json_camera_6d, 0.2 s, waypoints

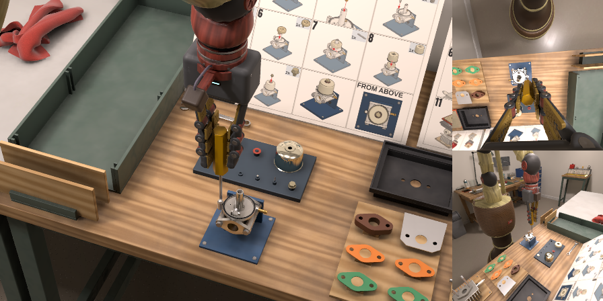R -7 1 1082, -1 70 71, -93 -27 26, 21. Base. Camera 947, 2 -70 -71
{"arm": {"position": [-0.007, 0.001, 1.082], "rotation": [-0.374, 0.659, -0.652, -0.927, -0.274, 0.256], "gripper": 0.021}, "base": [0.000, 0.000, 0.000]}

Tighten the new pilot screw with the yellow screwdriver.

{"arm": {"position": [-0.008, 0.004, 1.083], "rotation": [-0.066, 0.713, -0.698, -0.998, -0.056, 0.037], "gripper": 0.012}, "base": [0.000, 0.001, 0.000]}
